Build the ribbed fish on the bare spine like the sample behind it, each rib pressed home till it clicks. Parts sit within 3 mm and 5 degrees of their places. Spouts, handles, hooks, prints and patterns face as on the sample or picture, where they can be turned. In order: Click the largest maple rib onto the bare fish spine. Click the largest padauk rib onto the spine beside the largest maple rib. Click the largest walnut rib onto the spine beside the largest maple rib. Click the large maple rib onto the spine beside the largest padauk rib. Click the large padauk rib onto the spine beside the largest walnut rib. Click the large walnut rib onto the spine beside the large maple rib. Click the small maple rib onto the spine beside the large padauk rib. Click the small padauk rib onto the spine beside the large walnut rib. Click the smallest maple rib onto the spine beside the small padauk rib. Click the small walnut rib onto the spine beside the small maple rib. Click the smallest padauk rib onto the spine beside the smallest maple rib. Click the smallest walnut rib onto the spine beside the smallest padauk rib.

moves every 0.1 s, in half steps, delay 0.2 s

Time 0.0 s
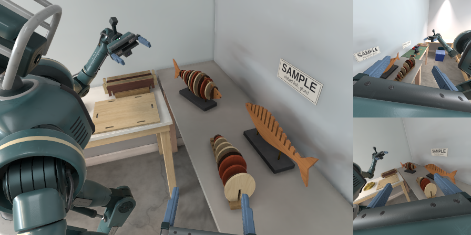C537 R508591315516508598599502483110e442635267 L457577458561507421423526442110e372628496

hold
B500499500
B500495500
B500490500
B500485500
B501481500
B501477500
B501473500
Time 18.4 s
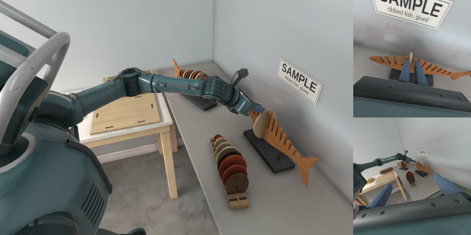C537 R534591259516508598599502484110e469635211 L560620417581555521525500403013e449595438

L423498415500510500500
L423502415500510500500
L423506413500510500500
L425510413500510502500
L429518416500510502500
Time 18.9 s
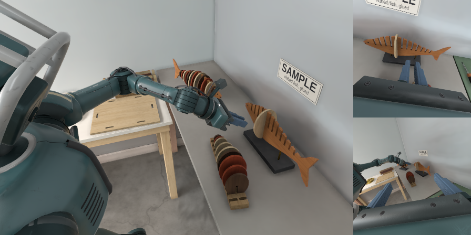C537 R534591259516508598599502484110e469635211 L539620394583554513516500401013e443597442

L435532418500510500500
L454540437498506500500
L480544465
L499534486500502502500
L502518496
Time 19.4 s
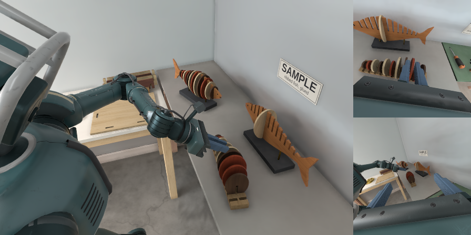C537 R534591259516508598599502484110e469635211 L527628379583555509511500401013e445602439

hold
hold
hold
L504512500500500498500
L508526500
L512540501
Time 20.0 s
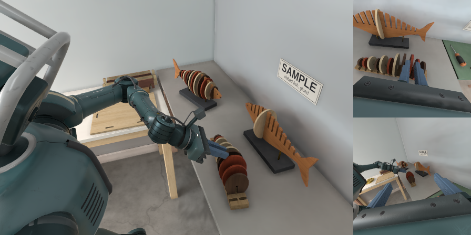C537 R534591259516508598599502484110e469635211 L528630378583555508510500400013e445604439

L514546501
L512542501
L510532501
L506518500
L502506500
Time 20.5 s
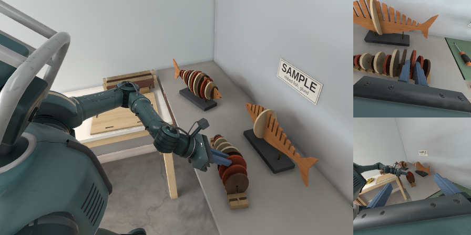C537 R534591259516508598599502484110e469635211 L531640378583555508510500400013e445609437

hold
hold
L500500500500500500487
hold
hold
hold
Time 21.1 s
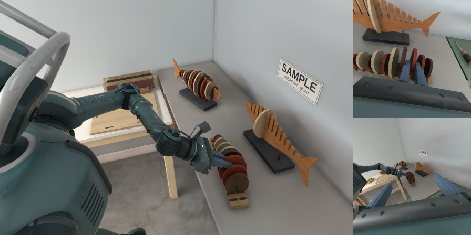C537 R534591259516508598599502484110e469635211 L531642378583555508510500400007e445610437

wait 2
L500490500
L500474500
L500454500
L500438500
L500424502
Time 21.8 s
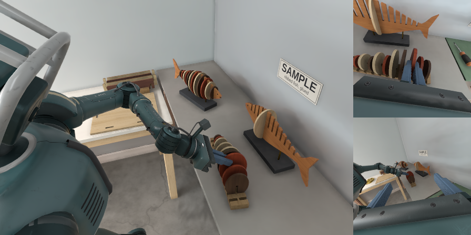C537 R534591259516508598599502484110e469635211 L531635378583555508510500400007e446607438

L502412502500498500500
L506402506500496500500
L511396511500494500500
L523396523500492500500
L534404534500492500500
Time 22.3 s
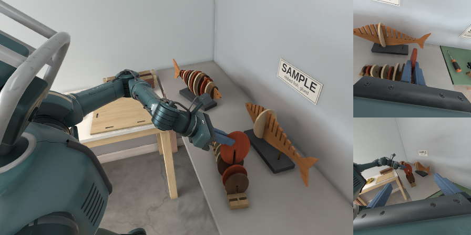C537 R534591259516508598599502484110e469635211 L532613380583555510512500401007e449594438

L549426549500492498500
L564456564500492498500
L576478575500492498500
L578492577500492500500
L578498577500492500500
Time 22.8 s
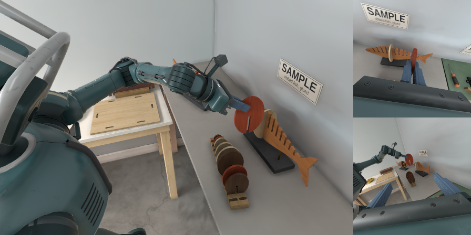C537 R534591259516508598599502484110e469635211 L547596394582555516520500402007e451586437

L579502579500492498500
L578506577502494498500
L574512573502494498500
L559520558
L532532532
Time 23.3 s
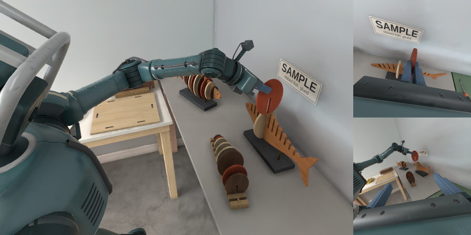C537 R534591259516508598599502484110e469635211 L567596415581555522526500403007e457586433

L511530511
L502518502500500500500
hold
hold
hold
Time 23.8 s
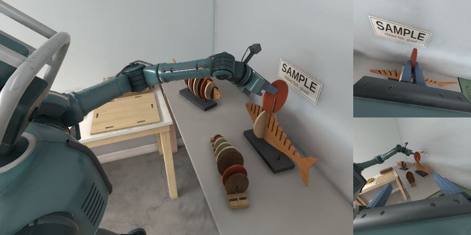C537 R534591259516508598599502484110e469635211 L572602419581555522527500404007e458588431

L498512498
L496528498
L498550498
L500564498
L500564500
L500556500
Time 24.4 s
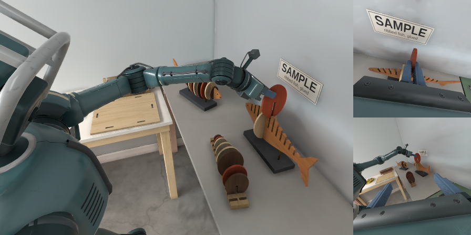C537 R534591259516508598599502484110e469635211 L571609419581555522527500404007e457593432

L500542500
L500530500500500502500
L500516500
hold
hold
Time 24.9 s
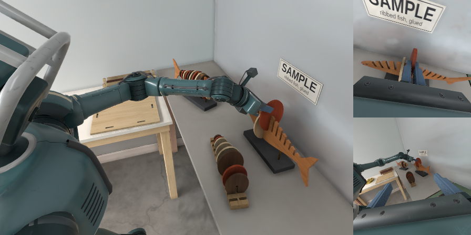C537 R534591259516508598599502484110e469635211 L572622419580555522527500404007e457598432

hold
L500512500
L500526500
L500540500
L500542500
L500540500
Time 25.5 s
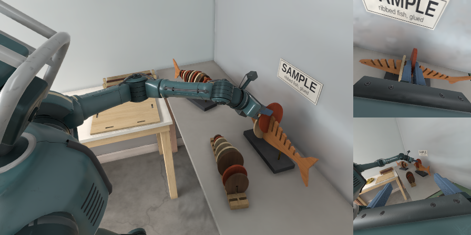C537 R534591259516508598599502484110e469635211 L572626419580555522527500404007e457600431

L498532500
L498524500
L500522500
L500532500498500504500
L498546500497500510500
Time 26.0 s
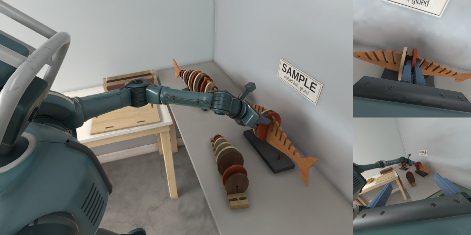C537 R534591259516508598599502484110e469635211 L571635419581555522527500404007e456604431

L498564500497500514500
L496576500495500516500
L496580500495500518500
hold
hold
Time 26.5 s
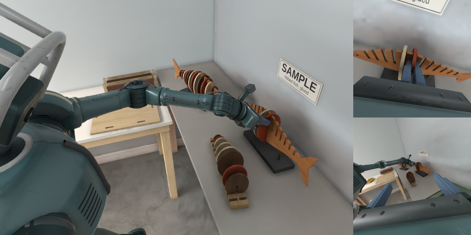C537 R533591259516508598599502484110e468635212 L572635419580556522527500404007e457605430

hold
L498544500498500506500
L498522500500500502500
L500506500502500498500
L500494500502500496500
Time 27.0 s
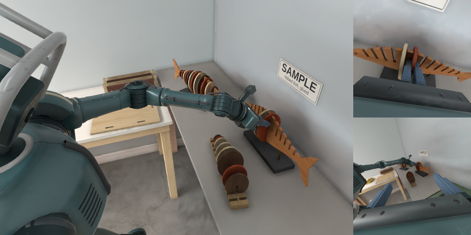C537 R534591259516508598599502484110e469635212 L572636419580557522527499404007e456605430

L500492500
hold
hold
L500492500500500496510
L500492500500500496506
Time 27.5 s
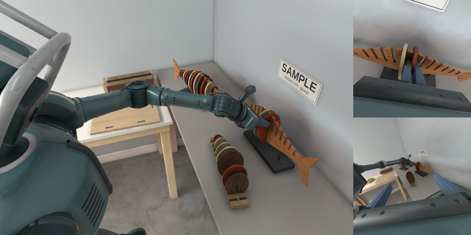C537 R534591259516508598599502484110e469635211 L571636419580556522527500404007e456605430

hold
L500504500
L498494498
L492478498
L488458497e491476513
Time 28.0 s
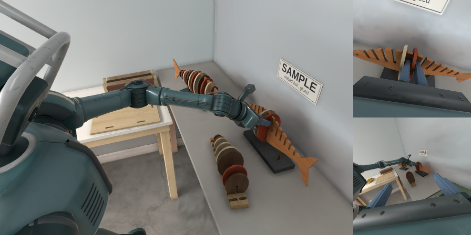C537 R534591259516508598599502484110e469635211 L571635419581555522527499404013e456604431

L484444497e491468515
L471444486
L452458469500502500500
L433474454500506500500
L421486441500508500500
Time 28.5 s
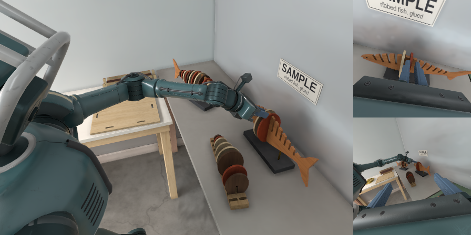C537 R534591259516508598599502484110e469635212 L562621414581555521525499403013e452598435

L416496435500510500500
L414500433500512500500
L414506435500512502500
L416510433500510502500
L420522433500510502500
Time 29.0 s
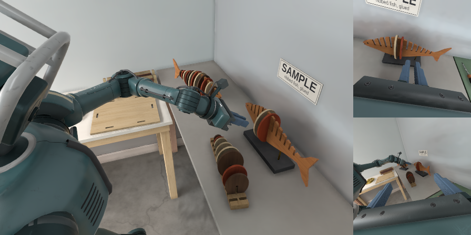C537 R534591259516508598599502484110e469635212 L542620398583554514517500401013e442599442

L430536438500510500500
L451546453
L479546475
L499532490500502502500
L502516498
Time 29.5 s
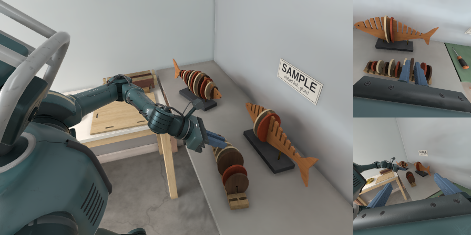C537 R534591259516508598599502484110e469635212 L527629385583554509511500401013e439605442

hold
hold
hold
L504512500
L508526500
L512538499
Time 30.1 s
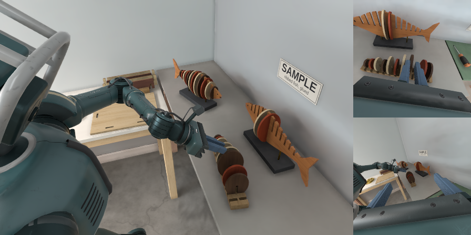C537 R534591259516508598599502484110e469635212 L527632384583555508510500401013e439606442

L512544501
L512540501
L510532503
L504518500
L500506500
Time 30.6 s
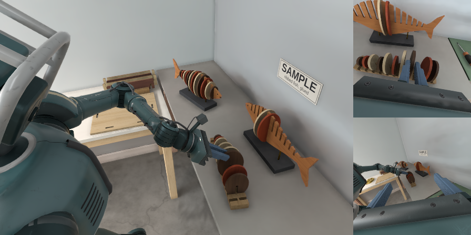C537 R534591259516508598599502484110e469635212 L530642385583555508510500401013e440611440

hold
hold
L500500500500500498487
hold
L500500500
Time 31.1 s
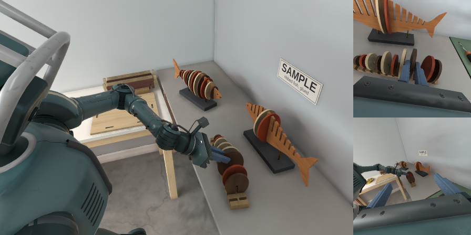C537 R534591259516508598599502484110e469635212 L531643385583555508510500400007e439611440

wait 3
L500490500
L500472500
L500450500
L500434500
L502418502500498500500
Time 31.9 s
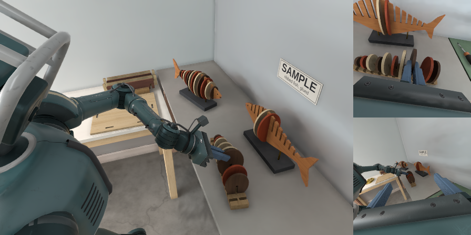C537 R534591259516508598599502484110e469635212 L530637385583555508510500401006e440609440

L506404506
L511396513500496500500
L517394521500492500500
L526398534500492500500
L537410546500492500500
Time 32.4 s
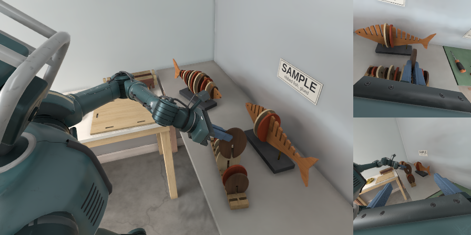C537 R534591259516508598599502484110e469635212 L533611387583555511514500401006e444596441

L550424561500492500500
L560444572500494500500
L565464578500494498500
L571482584500492498500
L573496587500492498500
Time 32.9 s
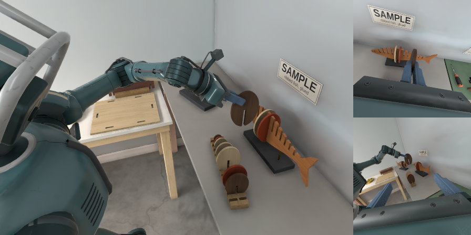C537 R534591259516508598599502484110e469635212 L544594402582556516519500402006e446587440

L573506587500492500500
L569518584502492500500
L565530580
L549540559
L524544530500498498500
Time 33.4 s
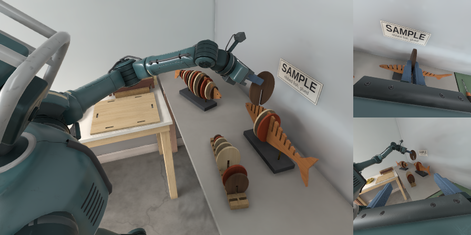C537 R534591259516508598599502484110e469635212 L563595424580556521526500403006e452587436

L508536508
L500520500
hold
hold
hold
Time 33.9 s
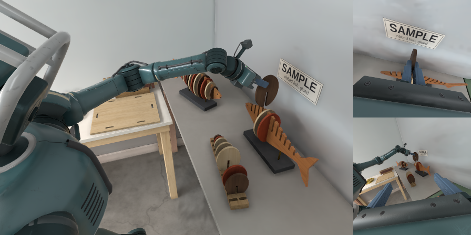C537 R534591259516508598599502484110e469635212 L568603431581555522527500404006e453591436

L500512498500500502500
L500528498
L500552498
L498564500
L500562500
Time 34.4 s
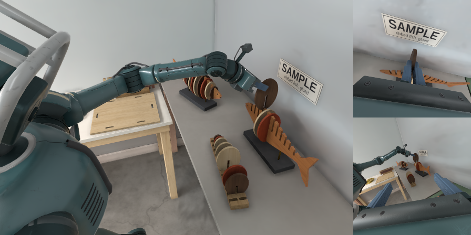C537 R534591259516508598599502484110e469635212 L568609430580556522527500404006e453593436

L500552500
L500540500
L500530500
L500518500500502502500
hold
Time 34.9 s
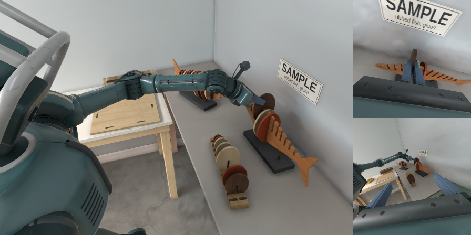C537 R534591259516508598599502484110e469635212 L568622430580556522527500404006e452599436

hold
hold
L500510500
L500524500
L500538500
L500542500
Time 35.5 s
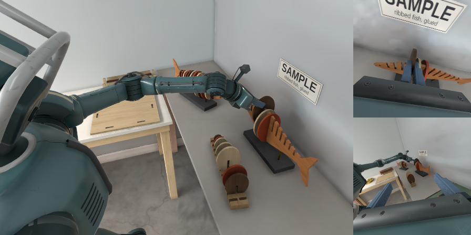C537 R534591259516508598599502484110e469635212 L568625430580556521526500403006e452601435

L500538500
L500532500
L498524500
L498522500
L498530500498500504500
